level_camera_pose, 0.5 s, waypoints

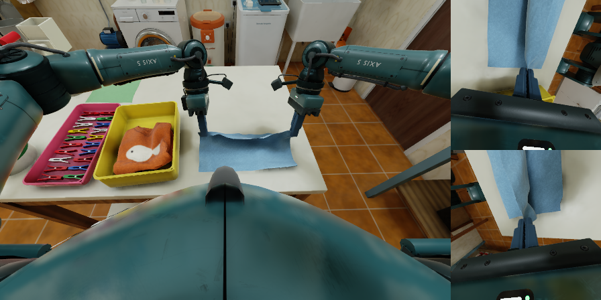R 213 397 347, -7 92 -38, -2 38 93, 2. L -66 394 344, 8 92 -38, 2 -39 -92, 2. Base. Head 0 55. Camera 1356, 0 82 57, 100 0 0
R553599337493592462498538593002 L484599336508592462502461408002 B500500500 E500500

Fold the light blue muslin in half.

R553610345493587451498549587000 L483609345508587452502451413000
